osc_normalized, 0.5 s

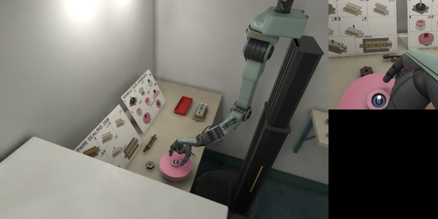R 371 343 100, 26 47 -84, 87 -50 -1, 44, tips 20 14 149, 19 101 150, 8 52 89, -13 48 79. Camera 220 1140 1052, 22 -76 -61, -95 -30 3

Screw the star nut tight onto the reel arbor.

[0.261, 0.002, 0.288, -0.167, 0.051, 0.354, 0.40, 0.000, 0.042, -0.003, 0.003, -0.047, -0.002, 0.000, 0.000, 0.000, -0.003, 0.000, 0.001]
